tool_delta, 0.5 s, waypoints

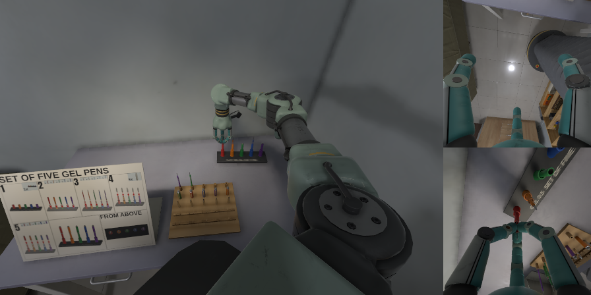R 6 550 659, 1 100 1, 1 1 -100, 0, tips 0 -8 146, 8 4 146, -6 4 146. L -426 299 -37, -1 100 0, 71 1 70, 142, tips 0 82 147, 71 -41 147, -71 -41 147. Base. Head -45 42. Camera 668, 0 67 74, 100 0 0

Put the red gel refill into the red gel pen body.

R500500504500501500499t500503498i496498498m504498498 L500500500 B500500500
